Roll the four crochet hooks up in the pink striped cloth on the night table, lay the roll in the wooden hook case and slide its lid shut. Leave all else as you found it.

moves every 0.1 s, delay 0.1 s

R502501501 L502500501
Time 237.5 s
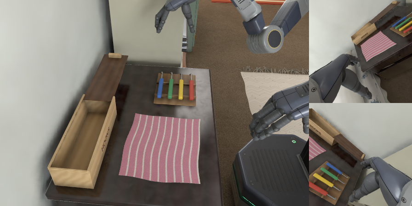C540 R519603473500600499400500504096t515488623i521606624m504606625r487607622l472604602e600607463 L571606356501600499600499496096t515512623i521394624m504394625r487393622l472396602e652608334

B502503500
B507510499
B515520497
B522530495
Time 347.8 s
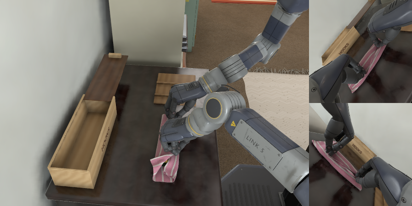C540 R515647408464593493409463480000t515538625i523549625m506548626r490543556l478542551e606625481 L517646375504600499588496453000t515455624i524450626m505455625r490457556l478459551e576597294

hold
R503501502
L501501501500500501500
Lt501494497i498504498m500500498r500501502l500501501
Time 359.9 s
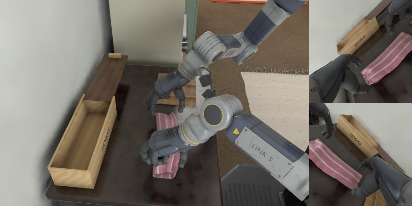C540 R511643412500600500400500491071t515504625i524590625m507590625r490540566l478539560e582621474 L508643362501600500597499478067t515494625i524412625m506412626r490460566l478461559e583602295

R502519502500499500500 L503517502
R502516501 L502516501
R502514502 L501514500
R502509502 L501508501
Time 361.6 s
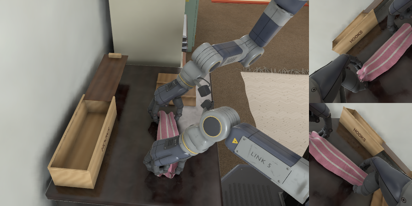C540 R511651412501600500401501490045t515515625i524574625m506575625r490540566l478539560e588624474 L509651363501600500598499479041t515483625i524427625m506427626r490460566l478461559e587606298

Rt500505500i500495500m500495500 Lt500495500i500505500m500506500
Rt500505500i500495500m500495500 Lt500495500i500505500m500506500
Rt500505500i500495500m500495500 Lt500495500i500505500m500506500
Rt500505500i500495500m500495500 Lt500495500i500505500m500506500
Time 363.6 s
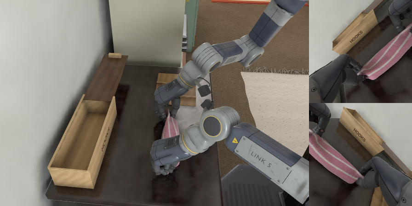C540 R511651412501600500401501490001t515535626i524551626m506551626r490540564l479539558e588624474 L509651363501600500598499479000t516463626i524448626m505451626r490460563l479461556e587606298

Rr500500497 Lr500500497l500500498
Rr500500497l500500498 Ll500500498
Rr500501497l500500498 Lr500499497l500499498
Rl500501498
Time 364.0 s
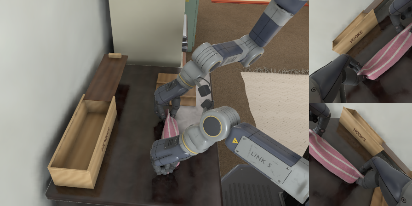C540 R511651412501600500401501490001t515535626i525551626m507551626r490540561l479540555e588624474 L509651363501600500598499479000t516463626i524448626m506451626r490460559l479461554e587606298

R501500502 L501500501l500499499
R501493502r500501499 L501493501r499499499l500499499
R501485502 L501484501
R501480501 L501479502r500499499l500499499
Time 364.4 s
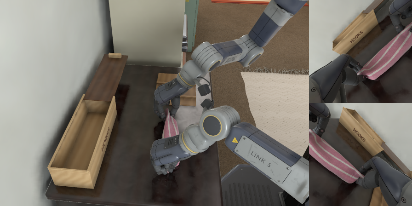C540 R511650412501600500401501490001t515535626i525551626m507551626r490541559l479541553e587623474 L509650363501600500598499479000t516463626i524448626m506451627r490459557l479459552e586606298

R500478501 L499477502r500499499
R495478502e471486503 L493476502e482488496
R489478503m499495497 L487476503r500499499e476486497
R480477504t501513496r499501499l500500499 L479475504e471485500
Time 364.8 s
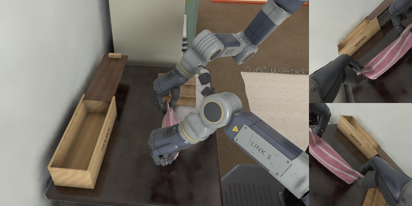C540 R509639413500600500401500490001t515536626i525551626m507551626r490542558l479541553e578619475 L506639363501600500598499479000t516463626i524448626m506451627r490458556l478458551e578601296

R474475504 L472474504e468483503
R471474504t501514496m499494498r500501499 L469475504e468482504
R470477503i498493498r500500499 L469477503e471482505
R469481502m499494497 L468482502e474484507
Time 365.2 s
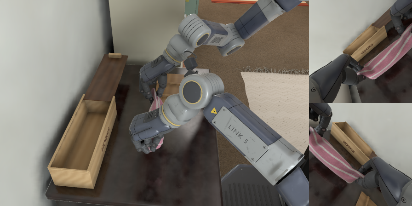C540 R498630414501600500401501490001t515536625i525551626m506552626r490543557l478541552e568612476 L495629364501600500598499479000t516463626i524448626m506451627r490457556l478458551e567595297

R468486500r500500499l500501499 L465487501500501501500e477485508
R465492498500501501500t501515496r500501499 L463493499
R463497497500502501500t501516495m500493497 L461497497500501501500
R463499496t501517494i497492497m500493496 L461500497
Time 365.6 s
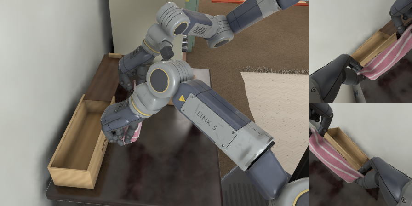C540 R481623413501600500400501490000t515536626i525550626m506551626r490543556l478542551e555601471 L477623363501600500598499478000t516463626i524448626m506451627r490457556l478458551e555587302

R463500496500502500500t501519494i496491497m500491496 L461501497500502500500
R463501496t501520493 L461501497e479488517
R464502496499501501500i497491496 L463500497500501501500e479487518
R472502498499501501500 L470500498500501501500
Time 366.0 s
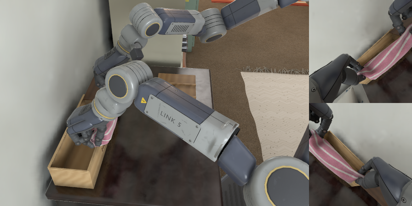C540 R464623410502600500400502493000t515535626i524550626m508551626r490543556l478542551e547592464 L459623362502600500597499476000t516463626i524448626m506451627r490457556l478458551e546582308

R481501499500501501500t502521493 L480500499
R492500500t502522493i497492497 L491500500
R500500501
Rm498491495
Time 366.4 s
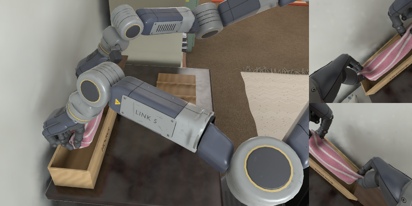C540 R456623409501600500400501494000t515535626i525549625m508551626r490543556l478542551e545589460 L451623361501600500597499475000t516463626i524448626m506451627r490457556l478458551e543581312

hold
Rm497490495
R501502501 L501501501
R499509502 L499508502
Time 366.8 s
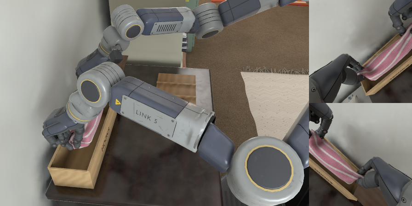C540 R456623409501600500400501494000t515535626i525549625m506551626r490543556l478542551e545589460 L451623361501600500597499475000t516463626i524448626m506451627r490457556l478458551e543581312

R497516502 L497515503
R498521502 L498520503
R501523501 L501522503
R505523500 L504522502
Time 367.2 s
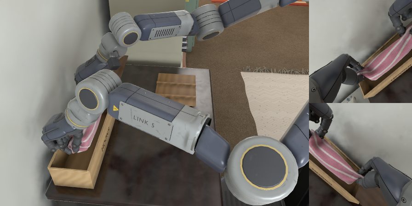C540 R454629409501600500400501494000t514535626i525549625m505551626r490543556l478542551e546590459 L449629361501600500597499475000t516463626i524448626m506451627r490457556l478458551e543583314

R507521500 L507520502
R507520500 L507519502
R507519500 L506518502e501506505
R505517499 L505516502
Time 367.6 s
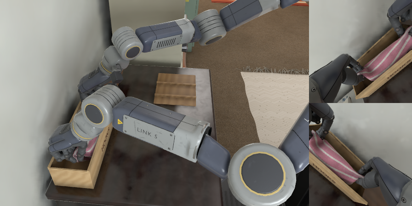C540 R456639409501600500400501494000t514535626i525549625m505551626r490543556l478542551e548594459 L451638362501600500597499475000t516463626i524448626m506451627r490457556l478458551e545588315

R504514500 L504513502
R503508500 L503508502
hold
hold
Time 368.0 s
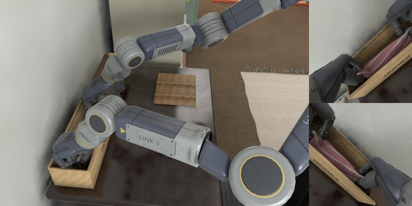C540 R456645408501600500400501494000t514535626i525549625m505551626r490543556l478542551e549596458 L451644362501600500597499475000t516463626i524448626m506451627r490457556l478458551e546590315

hold
Rt502520494i497493498m500492496l500499501 Lt500483494i498508497m499507495r500500501l500500501
Rt502511496i499503500m501499497r500499502l501498502 Lt500491496i499501498m500500497r500501504l501501503
Rt501501498i500509501m501507499r500499505l500499504 Lt499501498i500491500m500491499r500502508l501502506
Rt501497498i499508499m501509499r500498505l501499505 Lt499504499m501489499r500501506l501502507
